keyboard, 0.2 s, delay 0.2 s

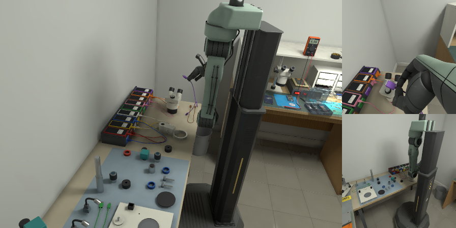R 154 678 1575, -67 74 5, 23 15 96, 0, tips 22 45 129, 25 62 131, 8 53 78, -13 51 69. Base. Camera 1745, 3 52 86, 100 -6 0

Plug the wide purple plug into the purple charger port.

> a9 r29 s4 i1 q7 j5
